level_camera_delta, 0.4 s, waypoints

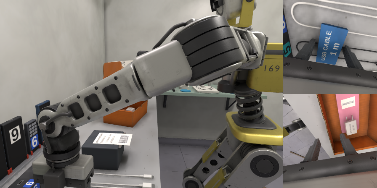R 13 237 951, 0 100 0, -94 0 33, 51. L -156 341 336, 0 100 0, 99 0 -14, 73. Base. Camera 354, 1 23 97, 100 -2 0

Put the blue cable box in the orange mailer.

L500500500500500500494
